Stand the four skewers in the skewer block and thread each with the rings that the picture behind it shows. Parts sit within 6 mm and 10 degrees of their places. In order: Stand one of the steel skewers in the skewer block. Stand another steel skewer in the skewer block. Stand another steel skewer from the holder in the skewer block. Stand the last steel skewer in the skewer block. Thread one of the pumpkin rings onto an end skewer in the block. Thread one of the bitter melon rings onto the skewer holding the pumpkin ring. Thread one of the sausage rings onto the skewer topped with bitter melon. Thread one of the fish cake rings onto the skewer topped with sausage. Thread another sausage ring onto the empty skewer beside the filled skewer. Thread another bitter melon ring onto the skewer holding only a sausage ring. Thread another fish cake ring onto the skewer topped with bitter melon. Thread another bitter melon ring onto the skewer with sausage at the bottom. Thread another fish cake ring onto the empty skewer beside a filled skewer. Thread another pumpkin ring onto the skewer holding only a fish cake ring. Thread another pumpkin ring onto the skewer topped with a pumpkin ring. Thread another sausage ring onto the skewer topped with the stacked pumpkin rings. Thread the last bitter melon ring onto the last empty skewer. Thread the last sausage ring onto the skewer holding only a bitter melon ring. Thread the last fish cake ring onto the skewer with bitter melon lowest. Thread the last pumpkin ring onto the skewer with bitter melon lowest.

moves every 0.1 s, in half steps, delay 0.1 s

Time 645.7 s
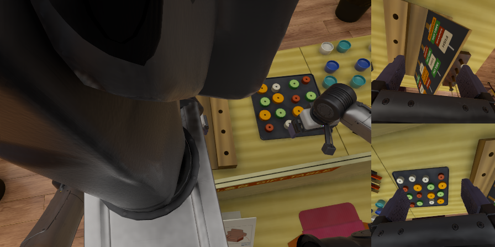C566 R587691330500600500402500482094e635635265 L492695330500600500402500482094e427654281

hold
B501500502
B503500507
B506500514
B510500521
B513500527
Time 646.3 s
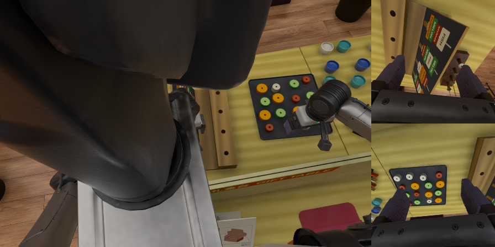C566 R582691336500600500403500478094e633635272 L488695332500600500402500478094e425654281

B516499534
B519498541
B523498547
B527497552
B530495557
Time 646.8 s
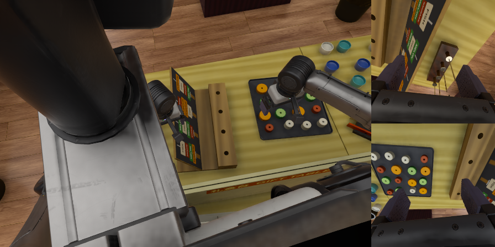C566 R561691358500600500407500463094e621635304 L468695340500600500407500463094e414654279

B533494562
B536491567
B539488572
B542486575
B543482578
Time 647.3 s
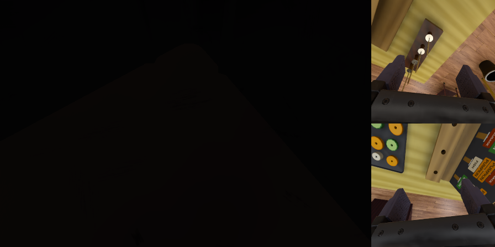C566 R523691390500600500420500440094e595635353 L438695348500600500420500440094e401654276

B543478581
B544475583
B543472583
B542469584
B540466585
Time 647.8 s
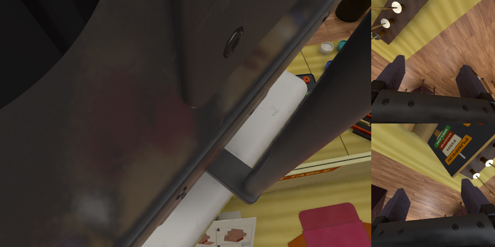C566 R474691418500600500442500418094e554635405 L406695353500600500442500418094e394654272

B538463585
B535462584
B531461582
B527461580
B524461578
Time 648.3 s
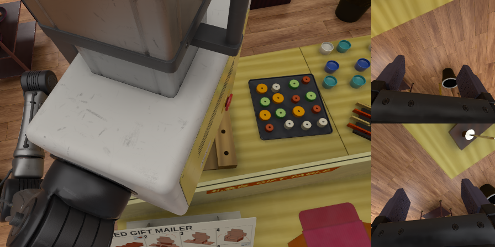C566 R427691433500600500470500404094e507635445 L383695350500600500470500405094e396654269

B520461574
B517463571
B514466566
B510469562
B508472557
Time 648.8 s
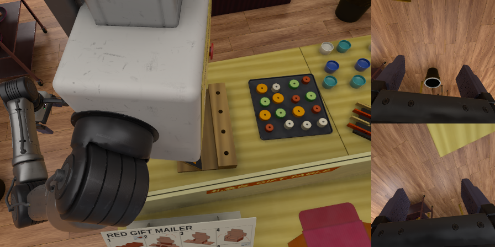C566 R392691435500600500496500400094e466635467 L371695343500600500496500400094e405654268

B506475552
B504477546
B502481540
B502484533
B501488527
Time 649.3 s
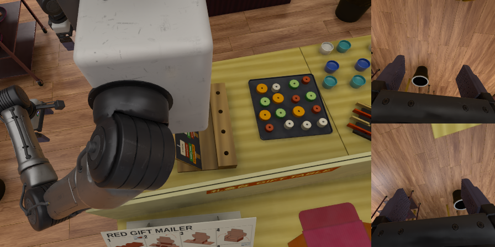C566 R374691430500600500513500401094e441635474 L368695336500600500513500401094e413654268

B500491520
B500494513
B501497506
B500498504
B499497507
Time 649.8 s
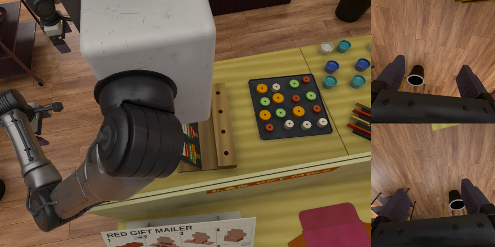C566 R369691428500600500517500402094e435635475 L367695333500600500517500402094e416654268

B500494514
B501490521
B500487529
B499483535
B499480541
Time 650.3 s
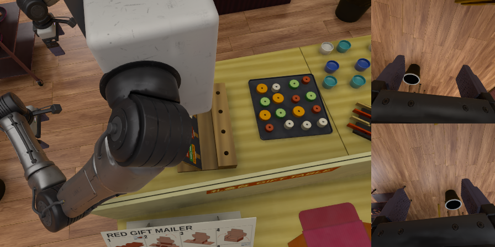C566 R361691423500600500526500403094e422635476 L368695329500600500526500403094e422654268

B499477547
B497474553
B495470558
B494466563
B492464567
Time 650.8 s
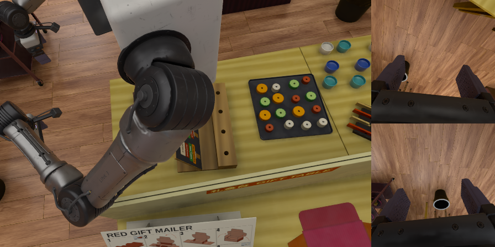C566 R345691413500600500545500411094e394635477 L371695322500600500545500411094e436654273

B489462571
B486459575
B482457578
B479456580
B476456582
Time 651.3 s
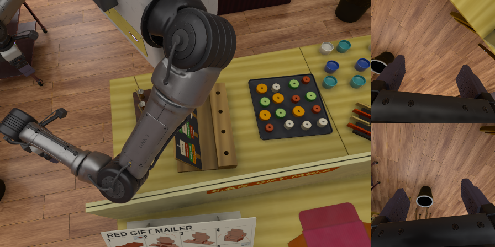C566 R332691397500600500568500427094e361635473 L383695318500600500568500427094e459654289

B472457584
B469458585
B467460585
B464462584
B462465584
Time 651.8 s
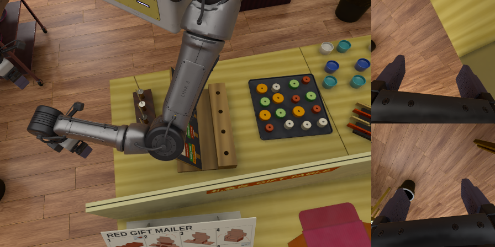C566 R330691380500600500588500452094e334635461 L403695321500600500588500452094e485654318

B461469583
B461472580
B462476577
B463480574
B464483571
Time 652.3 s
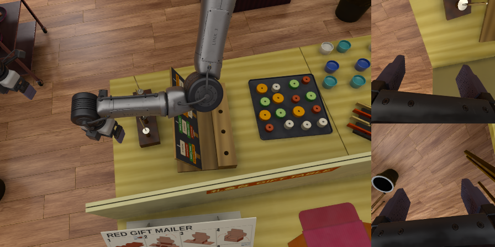C566 R341691367500600500598500480094e321635445 L429695332500600500598500480094e508654353

B466486567
B469490562
B472492558
B475494552
B478496546
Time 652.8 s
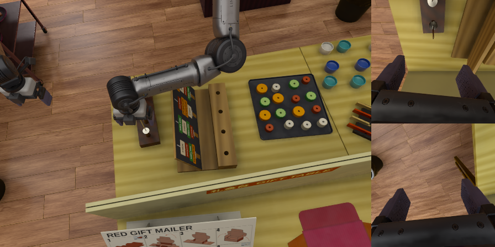C566 R358691358500600500600500503094e320635430 L451695344500600500600500503094e523654383

B481497540
B484498534
B487499528
B491499521
B494499514
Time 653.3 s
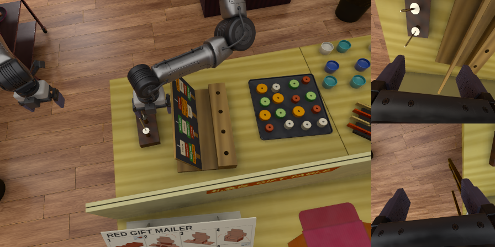C566 R369691355500600500599500515094e323635422 L463695352500600500599500515094e530654399

B497500507
hold
hold
hold
hold
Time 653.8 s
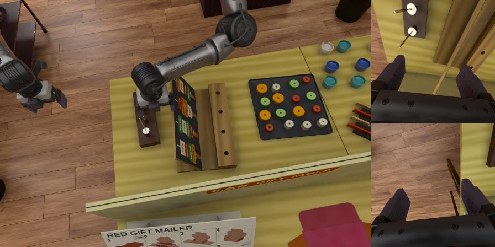C566 R370691355500600500599500517094e323635421 L464695353500600500599500517094e531654401

hold
L479508497500500500460
L455518494500500500460
L432530492500500500460
L426538491500500500460
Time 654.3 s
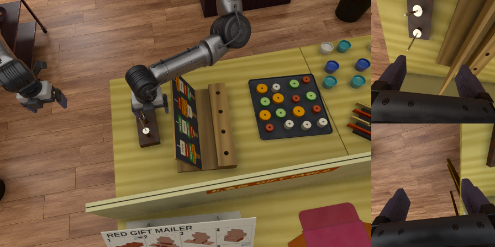C566 R370691355500600500599500517094e323635421 L456699351500600500599500517081e522655399

L439538493500500500460
L461532495500500500460
L482520499500500500460
L495508501499500502468
hold
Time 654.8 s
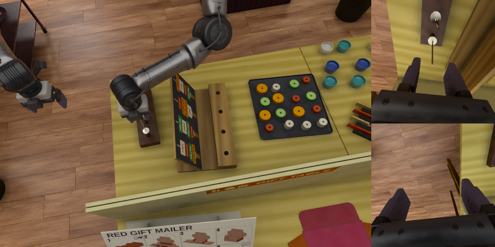C566 R370691355500600500599500517094e323635421 L446706350500600500599500517036e512655399

hold
hold
L499516497500500500494
L499532497
L498544499
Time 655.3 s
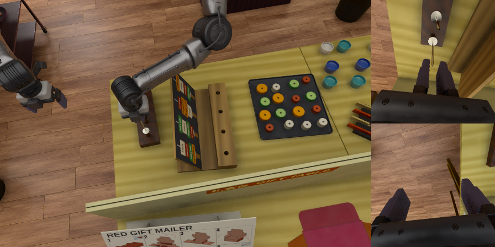C566 R370691355500600500599500517094e323635421 L447709350500600500599500517016e511655400

L498546499
L498544499
L500536500
L500520500
hold
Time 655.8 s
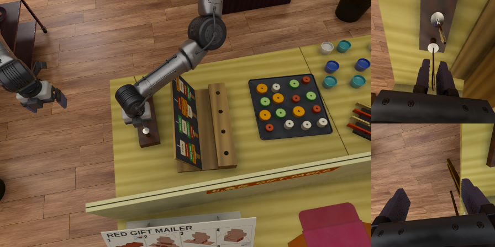C566 R370691355500600500599500517094e323635421 L446719350500600500599500517016e507657402

hold
L500500500498500499484
hold
L500500500500500500500
hold
hold
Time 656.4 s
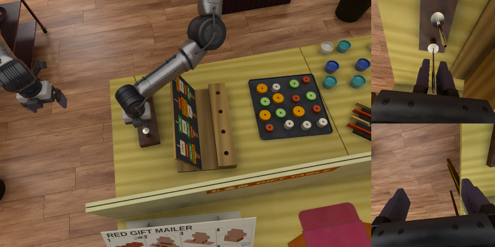C566 R370691355500600500599500517094e323635421 L446719350500600500599500517012e507657402

hold
hold
hold
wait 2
L500472500
L500440500e523488486
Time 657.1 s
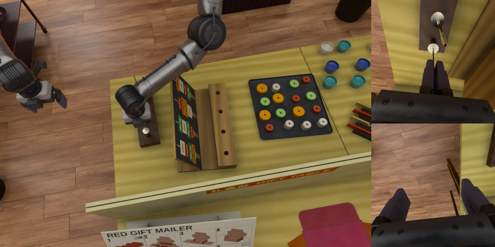C566 R370691355500600500599500517094e323635421 L446719350500600500599500517004e508656402

L504412498e530482478
L507396497e528480477
L512388496e528478477
L520390493e529474475
L533392492e533472476
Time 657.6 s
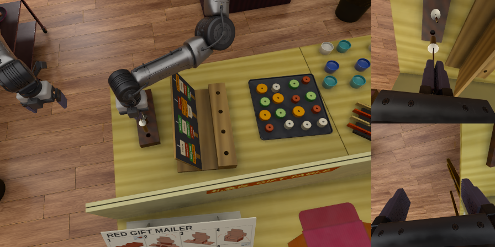C566 R370691355500600500599500517094e323634421 L448693349500600500599500516004e516651396

L544396489e546460467
L558404486e566440456
L572416480e583424454
L587434475e596418464
L597454474e596430480
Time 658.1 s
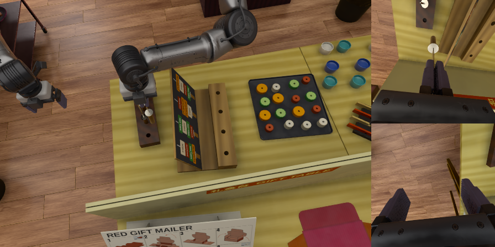C566 R370691355500600500599500517094e323634421 L463668346500600499599500516004e535635386

L605484472e588460504
L605510472e576486520
L603532473e567500528
L598548473e558506532
L594556475e549508532
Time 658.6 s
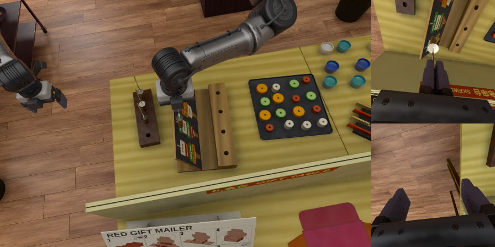C566 R370691355500600500599500517094e323634421 L491668338500600500599500516004e555630391

L592560476e543510530
L591562477e535514531
L591562477e526518530
L589564476
L583566478
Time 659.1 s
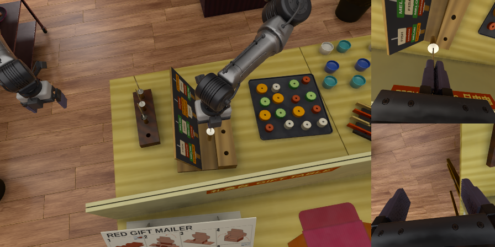C566 R370691355500600500599500517094e323634421 L516685332500600500599500516004e564634399

L564566483
L541566490
L519562495
L505550499
L498530499
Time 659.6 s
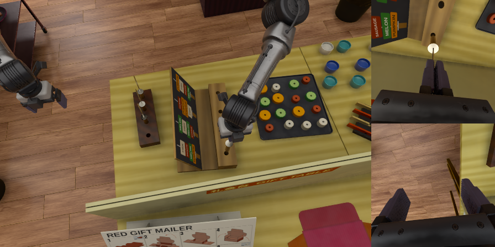C566 R370691355500600500599500517094e323634421 L528703329500600500599500516004e562639401

hold
hold
hold
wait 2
L500506500
L500514500
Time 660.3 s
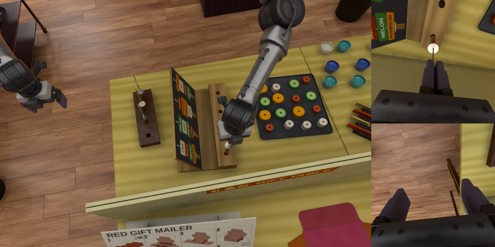C566 R370691355500600500599500517094e323634421 L528706329500600500599500517004e561639401

L497520501
L497522501
L500530500
L500538500
L500540500
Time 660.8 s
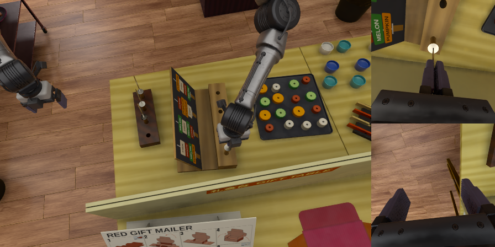C566 R370691355500600500599500517094e323634421 L528713329500600500599500517004e558642401

L500536500500500500514
L500522500
L500508500
hold
hold
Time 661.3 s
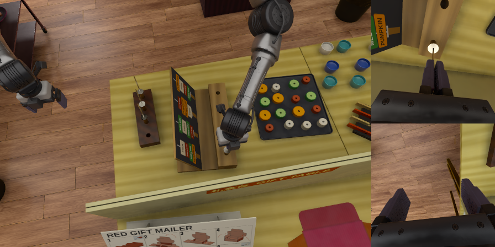C566 R370691355500600500599500517094e323634421 L528718329500600500599500517012e555644401

hold
hold
hold
hold
hold
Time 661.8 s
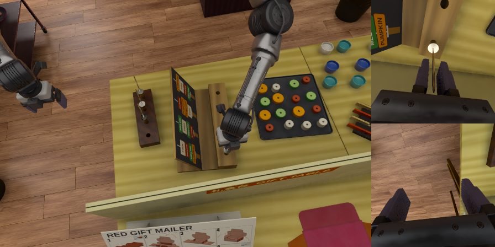C566 R370691355500600500599500517094e323634421 L528718329500600500599500517018e555644401

hold
hold
L500474500
L499448502e531478500
L499428502
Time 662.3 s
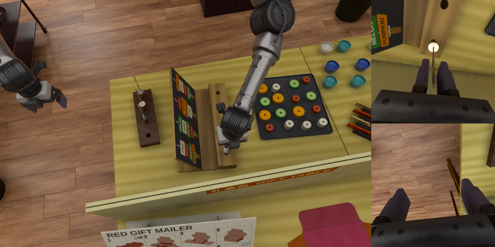C566 R370691355500600500599500517094e323634421 L528713329500600500599500517018e558642401

L491424504
L463446515
L438474526500500500504
L417494537
L408500540
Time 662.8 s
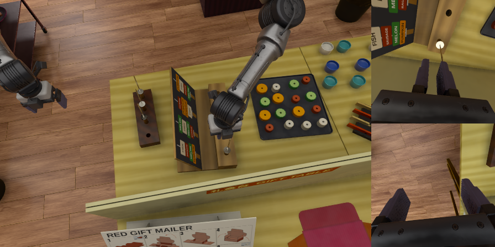C566 R370691355500600500599500517094e323634421 L516701334500600499599500517018e561640401

L403502542
L403500542e465518493
L403500542e461516491
L404500543
L404500543
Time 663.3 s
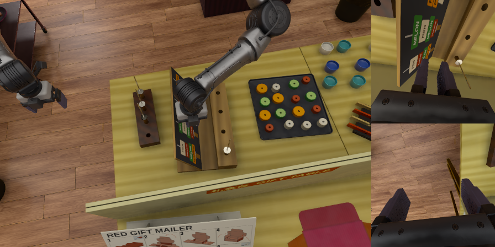C566 R370691355500600500599500517094e323635421 L490701345500600499599500517022e550646400

L404500543
L405500541
L403500542
L403500542e435514491
L405500541
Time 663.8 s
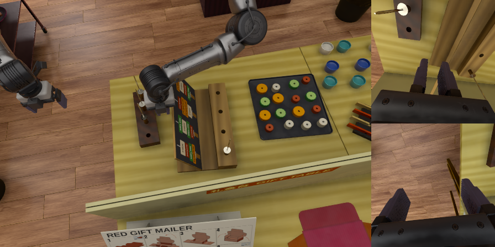C566 R370691355500600500599500517094e323635421 L463701357500600500599500517022e534651398

L408502540
L411508540
L430520531
L458528519
L483520509
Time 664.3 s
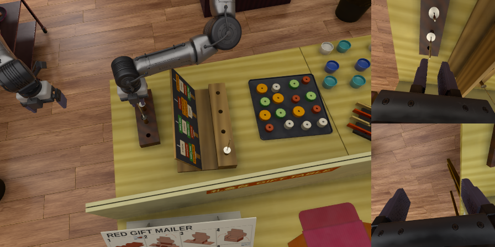C566 R370691355500600500599500517094e323635421 L443705366500600500599500517022e518655399

hold
hold
hold
L500516500500500500494
L500534500
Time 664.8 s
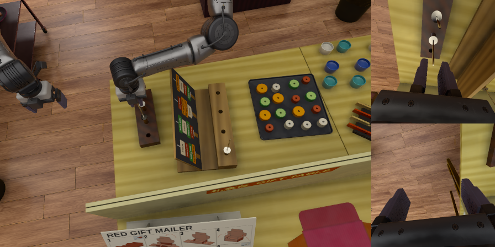C566 R370691355500600500599500517094e323635421 L443707366500600500599500517022e517655400

L499546502
L500548500
L500544500e491504507
L500534500
L500520500
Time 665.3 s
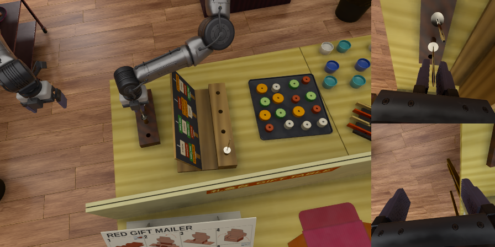C566 R370691355500600500599500517094e323634421 L443718366500600500599500517016e514657402

hold
hold
L501500498500500500484
hold
hold
hold
